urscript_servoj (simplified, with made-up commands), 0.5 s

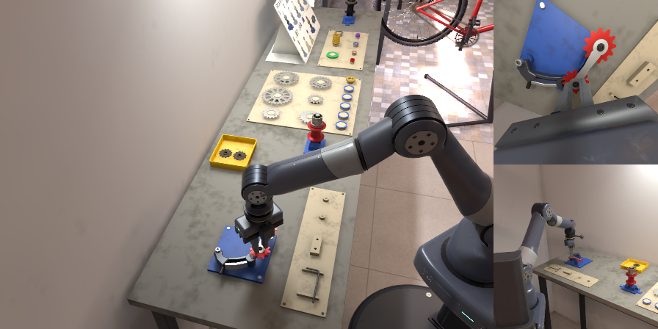R joints 31 48 63 0 68 -123, 532 -290 76, 0 0 -100, -100 -3 0, 16. Torso joints 512. Base. Camera 838 255 929, -34 -66 -67, -87 49 -4
servoj([0.5498, 0.8457, 1.1037, -0.0055, 1.1938, -2.1508])
rq_move(217)
set_torso([0.512])
set_base([0.000, 0.000, 0.0000])

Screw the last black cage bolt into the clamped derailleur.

servoj([0.5490, 0.8441, 1.1061, -0.0067, 1.1913, -2.9055])
rq_move(254)
